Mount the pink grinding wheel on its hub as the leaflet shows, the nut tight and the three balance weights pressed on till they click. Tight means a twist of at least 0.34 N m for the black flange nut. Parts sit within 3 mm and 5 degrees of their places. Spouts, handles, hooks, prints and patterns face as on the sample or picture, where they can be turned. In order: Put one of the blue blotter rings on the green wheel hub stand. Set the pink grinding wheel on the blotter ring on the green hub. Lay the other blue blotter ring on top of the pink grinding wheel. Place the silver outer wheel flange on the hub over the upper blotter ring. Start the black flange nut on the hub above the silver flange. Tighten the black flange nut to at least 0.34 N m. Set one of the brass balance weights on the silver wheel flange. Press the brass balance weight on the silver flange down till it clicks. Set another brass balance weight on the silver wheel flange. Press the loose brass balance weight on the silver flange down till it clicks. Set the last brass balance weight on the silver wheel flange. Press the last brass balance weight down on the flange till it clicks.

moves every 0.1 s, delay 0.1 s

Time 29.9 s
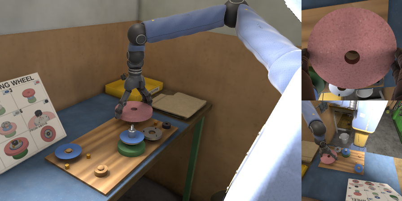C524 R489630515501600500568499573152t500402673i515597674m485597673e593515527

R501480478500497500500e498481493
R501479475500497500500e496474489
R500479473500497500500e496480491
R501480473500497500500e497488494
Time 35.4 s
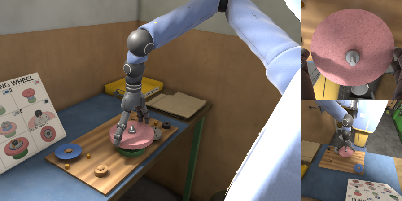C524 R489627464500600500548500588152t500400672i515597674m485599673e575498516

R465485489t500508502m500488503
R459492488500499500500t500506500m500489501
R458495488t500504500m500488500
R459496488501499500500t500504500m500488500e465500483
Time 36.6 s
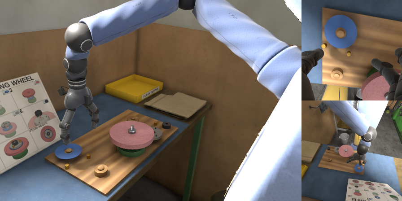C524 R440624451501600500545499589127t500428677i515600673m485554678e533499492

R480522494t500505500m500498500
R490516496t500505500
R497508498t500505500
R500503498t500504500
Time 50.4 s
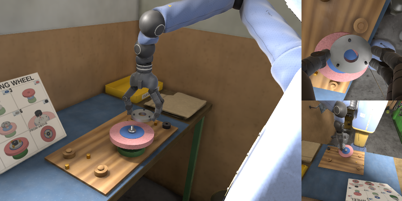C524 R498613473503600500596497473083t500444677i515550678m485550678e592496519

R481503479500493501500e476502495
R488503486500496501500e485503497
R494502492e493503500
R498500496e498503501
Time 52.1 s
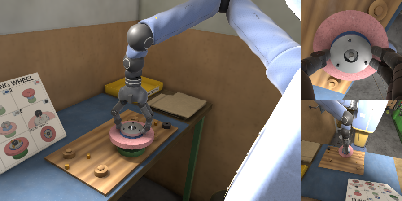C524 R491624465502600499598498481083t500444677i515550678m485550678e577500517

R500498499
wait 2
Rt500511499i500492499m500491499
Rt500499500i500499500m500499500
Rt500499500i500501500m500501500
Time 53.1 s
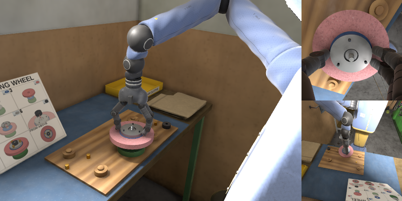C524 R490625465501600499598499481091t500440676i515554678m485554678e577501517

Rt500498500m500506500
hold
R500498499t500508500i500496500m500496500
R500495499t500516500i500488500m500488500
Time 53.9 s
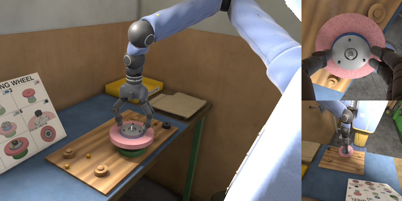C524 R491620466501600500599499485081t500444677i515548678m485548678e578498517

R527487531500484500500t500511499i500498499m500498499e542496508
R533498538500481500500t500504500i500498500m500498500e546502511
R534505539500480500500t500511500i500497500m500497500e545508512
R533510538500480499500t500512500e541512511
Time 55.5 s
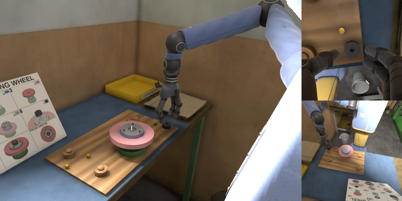C524 R530636513501600502570498571054t500461676i515537678m485537678e629512528

hold
R501505500
R501511501
R501514501
R500513500
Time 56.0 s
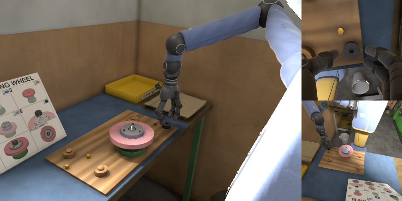C524 R530639513501600502571498571054t500461676i515537678m485537678e628513528

R500510499
R500507498
R501503498
hold
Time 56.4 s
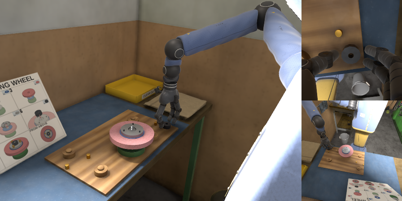C524 R530644514501600502571498571054t500461676i515537678m485537678e627516529

hold
hold
Rt500508500i500491499m500491499
Rt500512500i500487499m500487499
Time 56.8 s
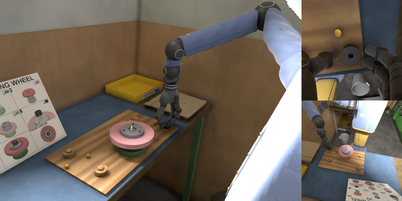C524 R530644514501600502571498571054t500461676i515537678m485537678e627516529

Rt500512500i500488500m500488500
Rt500500499i500501500m500501500
Rt500501498i500501499m500500499
R500499499t500506497i500498498m500497498
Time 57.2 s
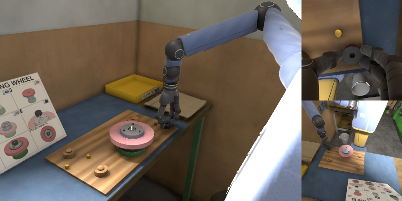C524 R530644514501600502571498571038t500468676i515529678m485529678e627516529

Rt500509498i500495498m500494498
Rt500510498i500493498m500492498
Ri500492499
Rt500509498m500491498
hold
Ri500492498
Rt500510497
R500498498
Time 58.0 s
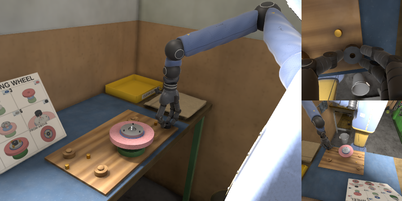C524 R530644514501600502571498571034t500471676i515527678m485527677e627516529

R500496499e499497499
R499490497500498499500
R496483494500495500500
R491477488500491500500
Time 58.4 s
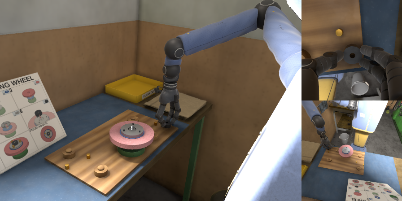C524 R530642513502600502569498572034t500471676i515527678m485527677e627514529

R484472480500487500500
R477471472500483500500
R473471467500480500500e472478492
R472472466500478500500e470476490
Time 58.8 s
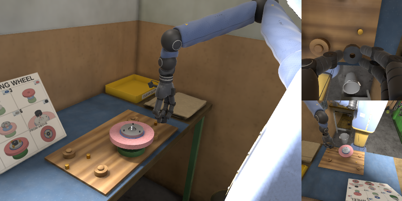C524 R522631504501600502552498585034t500471676i515527678m485527677e621508527

R472473465499478500500e469478489
R471475464499478500500
R471477464500478500500
R470479463500478500500
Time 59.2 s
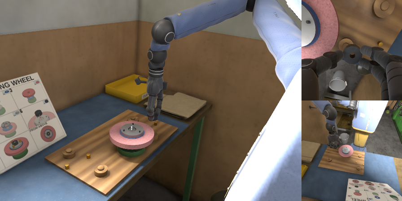C524 R510620489500600502521498598034t500471676i515527678m485527677e607497522

R470480463499479500500e466483486
R471484463499479500500e466484485
R471487465500478500500e467488486
R476494470500480500500e471494489
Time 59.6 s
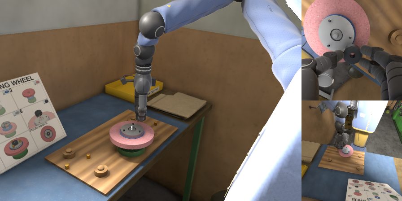C524 R497613473500600503488497599034t500471676i515527678m485527677e591488515

R482501478499483501500e479500494
R490505486499487501500e487503498
R496505494499492500500
R500503497
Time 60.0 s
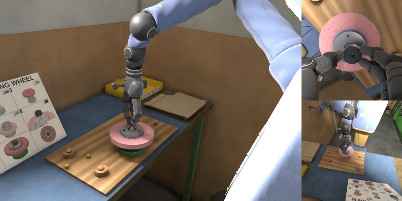C524 R490615465500600502464498593034t500471676i515527678m485527677e579487511

R500500498500499501500
hold
hold
hold
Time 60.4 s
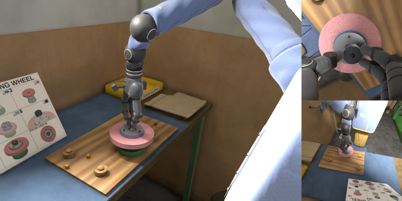C524 R490615465499600502463498593034t500471676i515527678m485527677e579487511

R501498497499500499500
R502498495
R502500496
R501503497
R500504498
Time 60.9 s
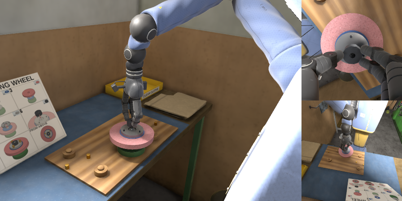C524 R490615464500600501463499593034t500471676i515527678m485527677e579487511

R500504499
R500503499
R500502498
hold
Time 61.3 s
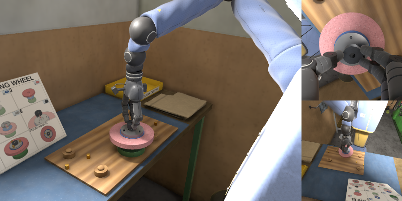C524 R490618464500600501463499593034t500471676i515527678m485527677e578489512

hold
hold
R500498499500520500500t500512496i500491497
R500499499500540500500m500491498e499507503
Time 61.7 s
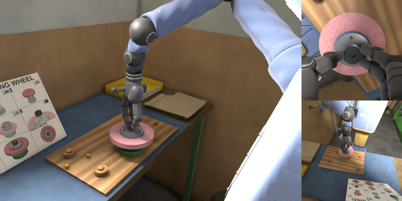C524 R490618464500600501463499593034t500471676i515527678m485527677e578489512

R499499499501548500500i500490497
R499498499501548500500
R499498499501548500500
R500499499501548500500e500509505
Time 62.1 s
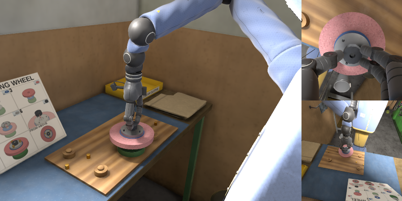C524 R490618464500600501527499596033t500471676i515526677m485527678e578492513

R500499499501548500500
R500499499500549500500e501509505
R500499499500548500500
R500499499501548500500
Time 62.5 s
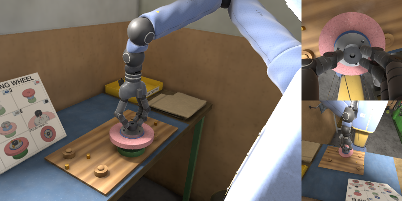C524 R490619464501600500584499554033t500471676i515527677m485527678e578495515

R500499499501548499500e500510505
R500499499500549499500
R500499499500548500500e502510505
R501499499501548500500
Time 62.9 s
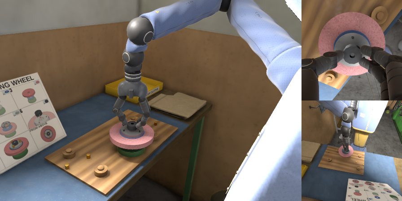C524 R490619465501600499599499484033t500472675i515527677m485527678e578499517

R501499499501548499500
R501499498500548499500e503510505
R501499498500549500500
R501499498501549500500e503509505
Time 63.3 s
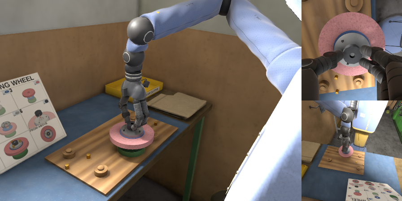C524 R490619465501600499564498423033t500471675i515527677m485527678e579503519

R501500498500548500500
R500500498500548500500e503509505
R501500498500548500500
R500500498500548499500e502508504
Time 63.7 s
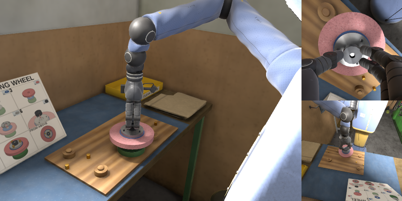C524 R490619465499600498497498400033t500471675i515526677m485527678e580506521

R500500498500548500500
R500500497500548500500
R500500497500547500500e502506503
R500500498500546500500e501490496
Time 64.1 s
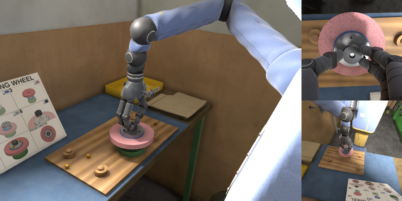C524 R491619465498600499431498427033t500471676i515526677m485527678e580509522

R500500497500545500500e501488495
R500500497500545500500
R500500498500546500500e500506502
R500500498500541500500
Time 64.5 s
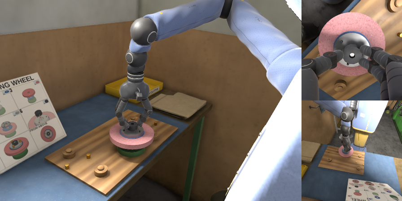C524 R491619464498600500400498495033t500471676i515526677m485527678e580506521

R500500498501524500500
R500500498
R500500498500501500500
hold
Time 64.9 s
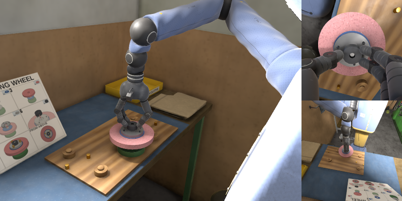C524 R491619464498600501403498525033t500471675i515526677m485527678e579507521

hold
Rt500508498i500494499m500494499e502496499
R499499499t500502500i500499500m500499500e502491497
R499498499t500499500i500501500m500501500e501490496
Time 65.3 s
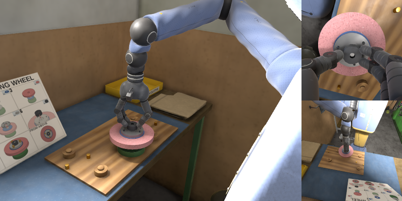C524 R491619464498600500403498526033t500471676i515526677m485527678e580506521

R499498499500496500500t500498500i500502500m500503500e503490497
R499498499500480501500t500497500i500504500m500504500e505492498
R500498499500462501500i500503500m500503500
R500497499500454500500e504496500
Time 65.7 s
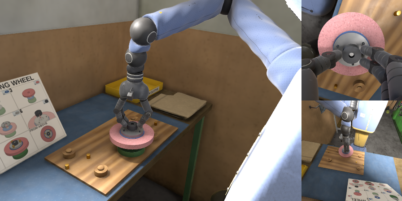C524 R490619464498600500401498513039t500467676i515528677m485529678e580501519

R500498499500452500500t500500499
R500498498500452500500t500501500i500502500m500502500e502495498
R501499498500452500500t500500501
R500498498500452500500t500500501e501494498
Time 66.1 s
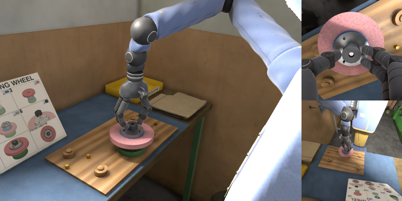C524 R490618464498600499421498438042t500467676i515531677m485532678e581498517

R500499499500452500500
R500499499500452500500e500493497
R500499498499453500500
R500498498500454500500t500499500i500501501
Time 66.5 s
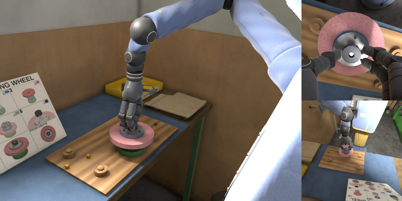C524 R490618464499600498473498404044t500466677i515532677m485533678e580496516

R500499498500455500500e498502500
R500499498500454500500i500501500
R500499499500452500500
R500498499500452500500e497492495
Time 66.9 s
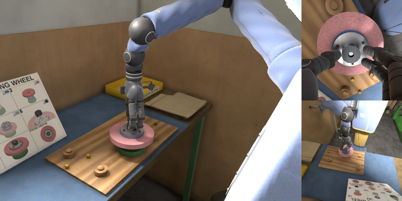C524 R490618464501600498541498409045t500465677i515533678m485533678e579495515

R500498499500452500500
R500498499500452500500e498491495
R501499498500452500500
R500499498500452500500e498491495
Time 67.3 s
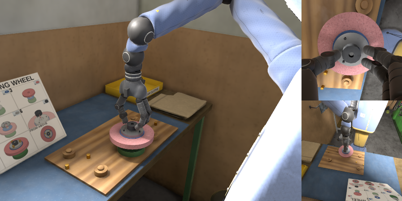C524 R490618465502600499591498459045t500465677i515533678m485533678e578491512

R500499499500452500500
R500498499499452500500e500492495
R500499499499452500500
R500499499500452500500e500492495
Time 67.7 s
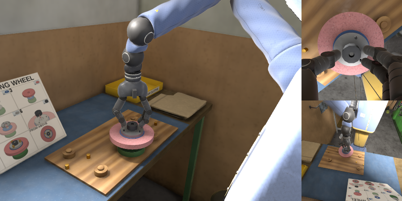C524 R490618465502600501593498538045t500465677i515533678m485533678e577485509

R500498498500452501500
R500498498500452500500e501492495
R500499499500452500500
R500499498500452500500e501492496
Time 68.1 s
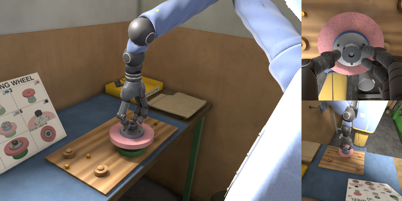C524 R490618465501600502552498585045t500465677i515533678m485533678e576482507

R501499499500461500500
R500498498500480500500
hold
hold
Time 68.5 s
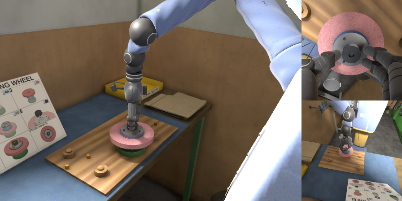C524 R490618464500600502501498600045t500465677i515533678m485533678e576479505

R500500499t500504500i500497500m500497500
R500500499500500500500t500505500i500490500m500495500e502512509
R500500499t500505500i500495500e503516512
R500501499t500499500i500496500m500495500e502515511
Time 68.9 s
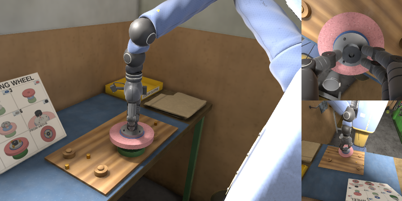C524 R490618464500600502501498600039t500468677i515528678m485530678e577481506

R500501499i500501500m500495500
R500501498500501500500t500504499i500499500m500499500
R500500498500505500500t500511498i500495499m500497499
R500499498500512500500t500513497i500493498m500495498
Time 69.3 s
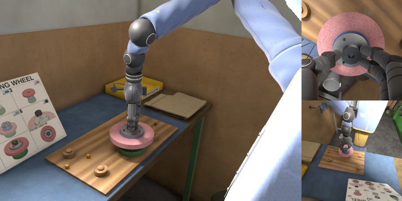C524 R490619465500600502502498600038t500467677i515527678m485527678e577485508

R500499499500526500500t500510497i500494498
R501499499501539500500t500510497i500494498m500492498e499508505
R501499499501546500500t500511497i500493499
R501499498500548500500t500513496i500492498m500491497e500510506
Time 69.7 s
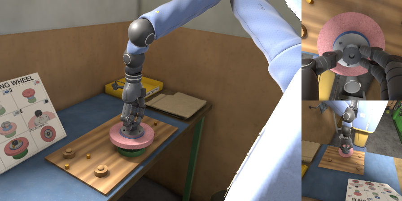C524 R490619465501600502545498589035t500469677i515526677m485527678e577487510

R501499499500548500500t500514496i500491498m500490497
R501499498501548500500i500491497
R501499498501548499500e500511506
R501499498500548499500
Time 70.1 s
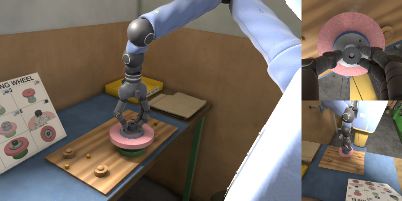C524 R490619465502600501593498537034t500469677i515525678m485527678e577491512

R500499498500548500500e503510506
R501499498501546500500
R501499498501545500500e501503502
R500499498500545500500e502501501
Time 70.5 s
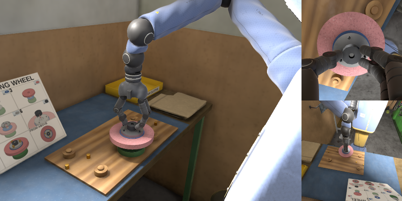C524 R490619465502600499592498460034t500469677i515525677m485526677e578494514

R500499498500548500500
R500499498500548500500
R500499498500548500500e503511506
R500499498500548499500
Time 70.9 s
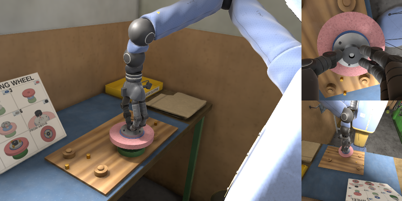C524 R490619465501600498543498410034t500470677i515526677m485526677e579497516

R500498498500548499500e503509506
R500499498501548500500
R500499498501549500500e502510505
R500498498500549500500
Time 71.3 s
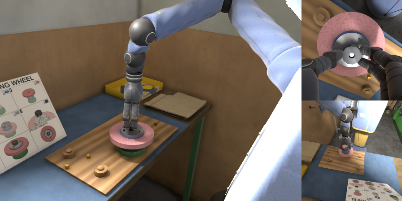C524 R490619465500600498472498404034t500469677i515526677m485526677e580500518

R500498498500548500500e503509505
R500499498500548500500
R500499498501548500500e501508504
R500498498501548500500
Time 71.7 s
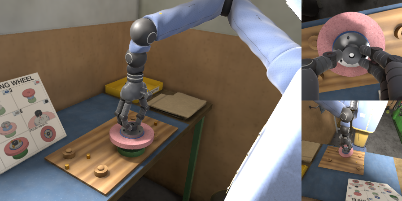C524 R490619465498600499416498446034t500470677i515526677m485526677e580504520

R499498498500548500500e501507503
R500498499500548500500
R500498499501546500500e499506502
R500498499500531500500
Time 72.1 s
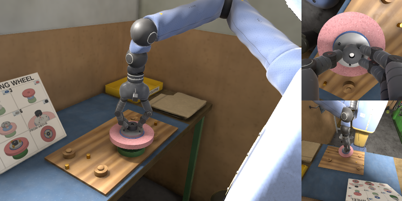C524 R490619465498600500401498515034t500469677i515526677m485526677e580506521

R500498499500512500500
hold
hold
Rt500508498i500494499m500495499e501495498
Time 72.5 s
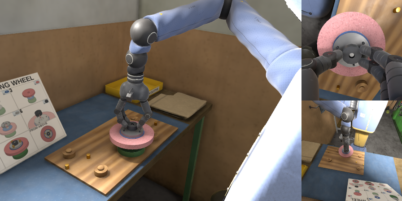C524 R490619465498600500403498525034t500469677i515526677m485526677e580507521

R499497499t500501500i500499500m500499500e501489496
Rt500499500i500501500m500501500e501488495
R500496499500497500500t500498500i500503500m500503500e503489496
R500496498500480500500t500498500i500504500m500504500e503492497
